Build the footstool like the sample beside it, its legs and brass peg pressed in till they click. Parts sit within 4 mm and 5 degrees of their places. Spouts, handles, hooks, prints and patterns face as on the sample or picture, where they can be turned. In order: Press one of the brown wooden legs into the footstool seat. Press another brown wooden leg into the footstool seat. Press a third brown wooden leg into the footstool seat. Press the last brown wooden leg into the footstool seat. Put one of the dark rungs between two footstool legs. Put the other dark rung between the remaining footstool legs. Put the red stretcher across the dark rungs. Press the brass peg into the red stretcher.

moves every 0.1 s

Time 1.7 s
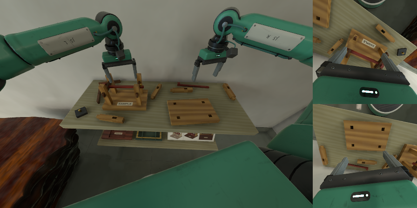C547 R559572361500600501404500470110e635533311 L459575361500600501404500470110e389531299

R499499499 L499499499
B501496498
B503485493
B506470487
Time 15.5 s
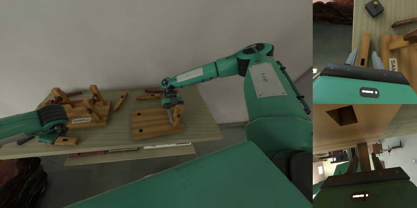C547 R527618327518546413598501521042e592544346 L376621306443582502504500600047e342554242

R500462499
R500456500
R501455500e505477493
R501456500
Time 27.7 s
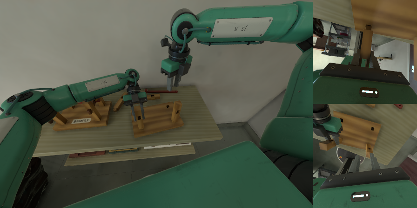C547 R517571340499600502578500563032e610515327 L479607322522560423597498526028e395567305

L500503499
L499502499
hold
hold
hold
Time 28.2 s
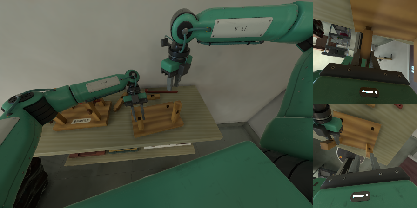C547 R517571340499600502578500563032e610515327 L479608322522560423597498526028e395568305

L499501498
L499504498
L499508499
L500511499
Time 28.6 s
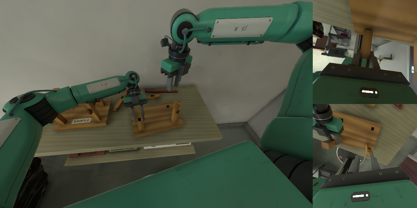C547 R517571340499600502578500563032e610515327 L479611322522560423597498526028e395569305

L500513498
L499512498
L499515498
L499517497
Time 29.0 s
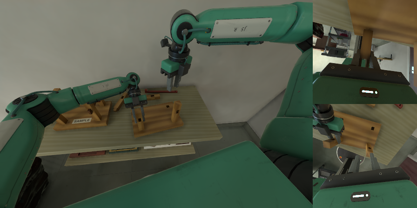C547 R517571341499600502578500563032e610515329 L479612323521560423597498526028e396570307

hold
R499500501
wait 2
L499510498
L499504498501500500500
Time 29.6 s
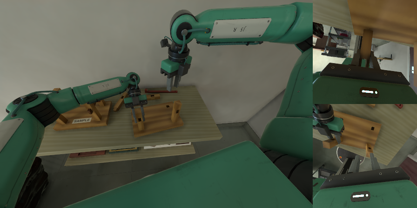C547 R517571341499600502578500563032e610515329 L479612323522560423597498526028e396570307

L499501498
L499498498
hold
hold
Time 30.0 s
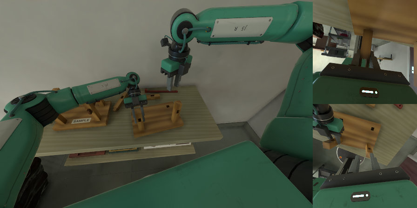C547 R517571340499600502578500563032e610515327 L479612321522560423597498526028e395569305

hold
hold
L499499498500500500500
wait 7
L499499499500500500524
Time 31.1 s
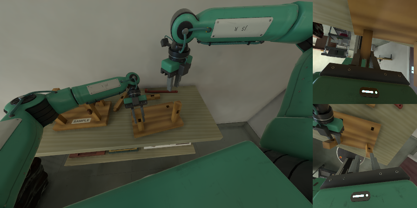C547 R517571340499600502578500563032e610515327 L479612321522560423597498526028e395569305

hold
hold
hold
hold
L499497502
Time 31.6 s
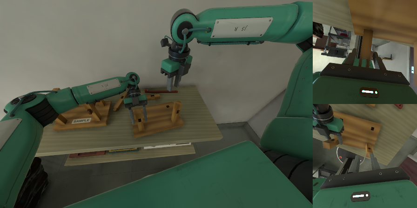C547 R517571340499600502578500563032e610515327 L479612321522560423597498526052e395569305

L497492506501500500500
L496485513
L494477518
L495467513e507474506
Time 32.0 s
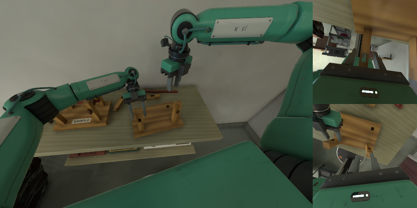C547 R517571340499600502578500563032e610515328 L478607326522560423597498526052e397566306

L498459502e500464502
L501456488
L504458476
L504468474
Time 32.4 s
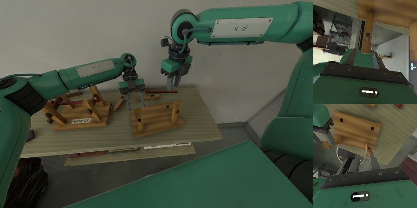C547 R517571340499600502578500563032e610515327 L478588323521561423597498526052e394553306

L504481479
L502492487
L501497494
hold
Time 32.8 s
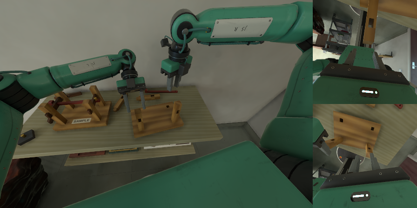C547 R517571340499600502578500563032e610515328 L479583318521561423597498526052e392550305

hold
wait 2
R499498499 L499498498
R499497499
hold
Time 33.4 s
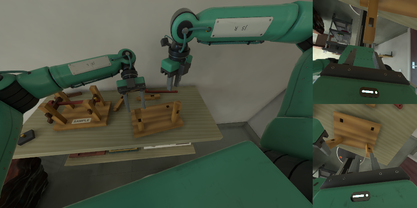C547 R517571340499600502578500563032e610515327 L479583318522560423597498526052e392550305

hold
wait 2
B501497500
B501496500
hold
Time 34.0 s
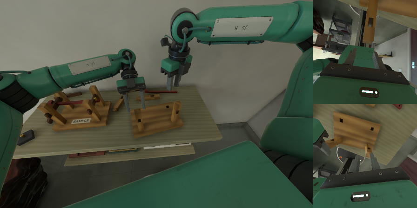C547 R517571340499600502578500563032e610515328 L479583318522560423597498526052e393550305

hold
hold
hold
hold
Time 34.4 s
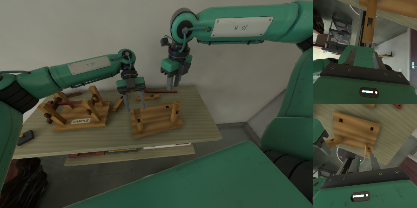C547 R517571340499600502578500563032e610515328 L479583318522560423597498526052e392550305

hold
R494502501501496501540 L495497499502500500488
R487506504502490502540 L489494499504500501500
R477512508504482503540 L476493501507499502500
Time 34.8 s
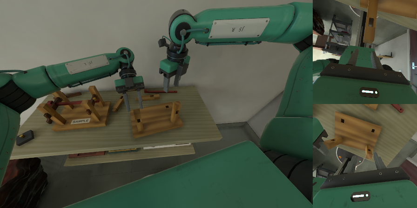C547 R515572341497600503573500568064e608515329 L477582318521563425597498526040e390549303

R469517512505475505540 L464494502510499503500
R462521515505470507531 L451497504513499503500
R458523516504467508500e476516520 L442500504514499504500
R457524515504466509500 L439501505514499504500
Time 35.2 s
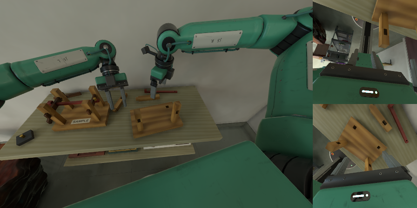C547 R500581348487599506539500592107e599521337 L458581320519576438596498527040e377544293

R457524515503466510500 L438502505514499504500
R458523515502466510500 L439502505515499504500e467484463
R458523515500466510500 L440501505515499505500e470480461
R458523514499466510500 L440500505514499505500e472488461
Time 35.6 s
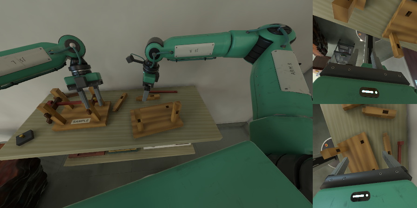C547 R484590354474597499495500600107e589532345 L435582322516587454596498528040e361538277

R458523513498466510500 L439501506514499505500
R459524513497466509500 L439501507514499505500
R460524513496466509500 L439501506514498505500
R461523513495466508500 L440501506514498505500
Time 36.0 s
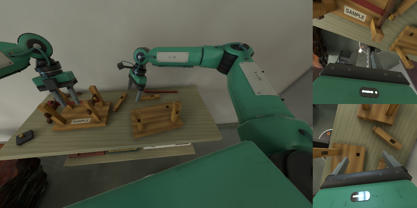C547 R464602361467591476441500581107e573548352 L405583325510596475595498531040e351538260

R462523513494466507500 L440500506515499505500
R463523513494466506500 L439500506515499505500e486504466
R466524512494468505500 L439500506514499506500
R473524509494474504500 L439499506514498506500
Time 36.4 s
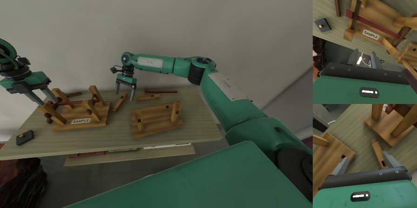C547 R448613367478585452410500543107e545561352 L379583328503600497595499532040e344541244

R481523506496481503500 L442499506514498505500
R491517504498489501500 L449498505513499505500
R498512501 L458498504511499505500
R501506500501499500500 L470499503508499504500
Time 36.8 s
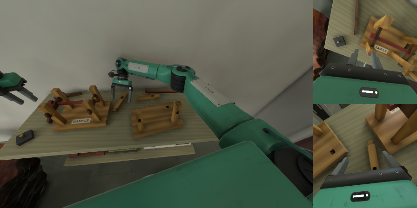C547 R443621369486582444403500525107e529567348 L356583331496599515594499534040e341545232

L481499503505499503500
L491499501
L498499500501500500500
hold
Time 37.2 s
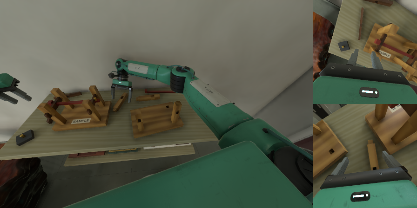C547 R443622369486582445403500525107e528567348 L350583332493598519594499535040e341546230

hold
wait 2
R502498500
R503498500 L503498500
L504498500
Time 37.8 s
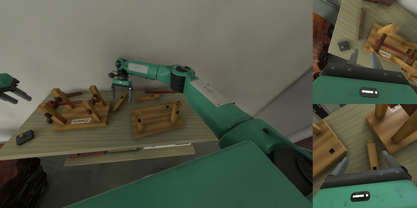C547 R443621369486582445403500525107e529567348 L350583332494598520594499535040e341546230

hold
hold
hold
R502503499
R502508499499500500500
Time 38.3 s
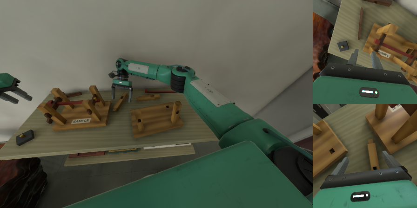C547 R443622369486582445403500525107e529567348 L351583332494598520594499535040e341546230

R502514499
R502519498499500501500
R502520498
R502517498
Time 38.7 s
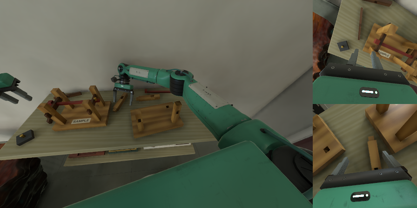C547 R443629369485581444403500525107e528572347 L351583332494598520594499535040e341546230

R501511498
R501507499
hold
hold
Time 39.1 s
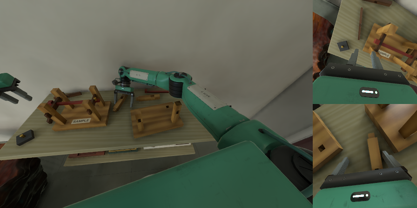C547 R443633369485581444403500525107e527574347 L351583332494598520594499535040e341546230

R501499499500500500460
R502499499500500500460
R502499498500500500460
R502499499500500500460
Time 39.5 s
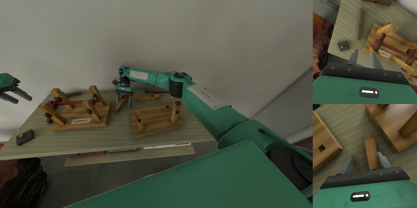C547 R443633369485581444403500525066e527574347 L351583332494598520594499535040e341546230

R501499499500500500460
R501499499500500500460
R501499499500500500460
hold
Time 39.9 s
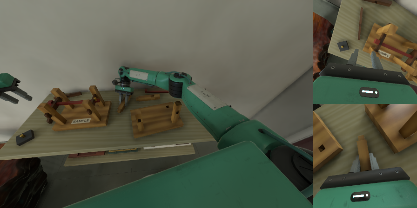C547 R443633369486581444403500525028e527574347 L351583332494598520594499535040e341546230

hold
hold
R502494499 L496501499502500501500
R502487499501500500500 L490504499504500502500
R502480499502503500500e506485505 L482508500506499503500
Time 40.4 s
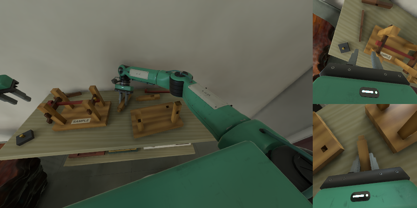C547 R443630369485582445403500526028e528572347 L348585332492597523594499535040e340546228

R502476498504508499500e517482507 L478514501509499504500
R505477499508515497500 L482529503512499505500
R507481498511520495500 L489543503513498505500
R509485498513525493500 L495552503513498505500
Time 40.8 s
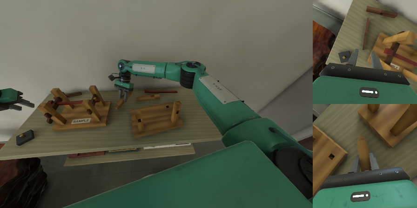C547 R445622369479589461412501548028e540563351 L340599334485591539593500537040e339552220

R510487497514528491500 L498553503513499505500
R511488497513529489500 L500548502511499504500
R512488497512530487500 L500540501508499503500
R514489497511530486500 L501527501504500502500
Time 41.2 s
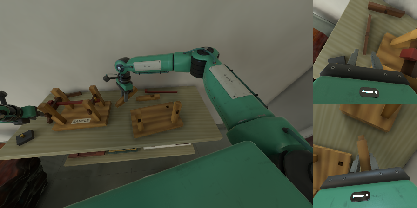C547 R449617368484598488441500581028e548550353 L339619335479584551592500538040e339558216

R514488497509529485500 L501515500502500501500
R514488496507529483500 L501505500
R514488495506530482500
R515487493504530482500
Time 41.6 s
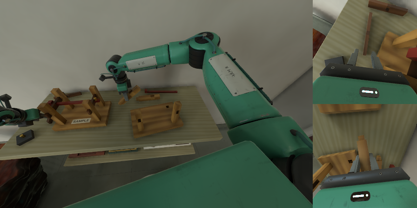C547 R454613366503600500476501597028e542537350 L339622335479583551593500538040e339559216

R516486492502529482500e475482491
R515486492500529482500 L502498499
R514486491498530482500
R514487490496529483500
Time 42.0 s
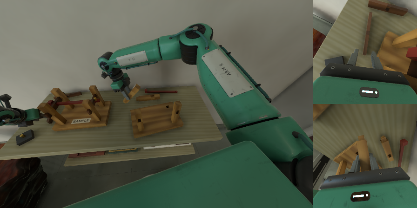C547 R461607362531595491526501597028e533531347 L340621335479583551592500538040e339559216

R513486489495529483500 L501499500
R514487487492529484500
R513489486490529485500
R513492486489529486500
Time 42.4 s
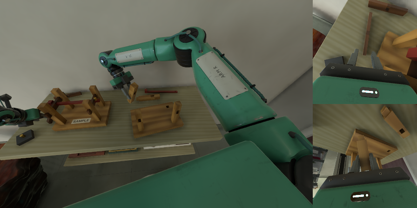C547 R466602357542583464564501577028e529533346 L339622335479583551592500538040e339559216

R513494485488529487500
R513495485486529488500e509514505
R512496485485529490500
R509498487487525493500
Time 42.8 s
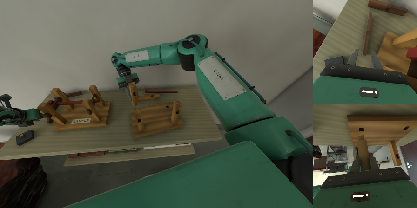C547 R471601351532566432590501543028e534539348 L339622335479583551592500538040e339559216

R507500489489520495500
R505502493492513497500
R503502496496507499500
R501501498499503500500
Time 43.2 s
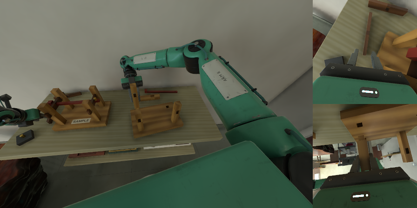C547 R472602349521558422596500527028e540543351 L339622335479583551592500538040e339559215

R501500498
hold
hold
R501504500
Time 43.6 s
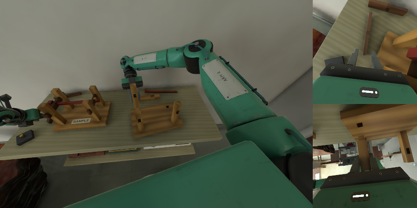C547 R472602348521558422596500526028e540543351 L339622335479583551592500538040e339559216

R501510499500500499500
R501516498
R501519498500499499500
R501517499
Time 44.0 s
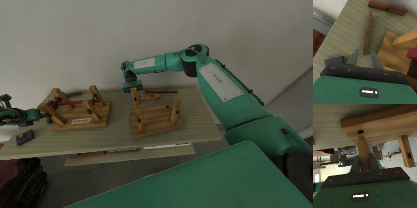C547 R472609348523558421596499527028e539547351 L339622335479583551592500538040e339559216

R501512500
R502509500
R502510499
R502511499
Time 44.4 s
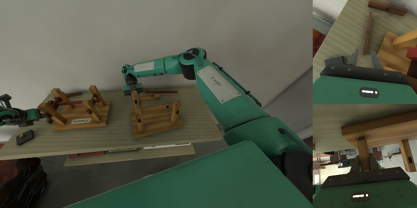C547 R472614348523558422596499527028e538550351 L339622335479583551592500538040e339559216

R501512499
R502513499
R502513498
R503515498
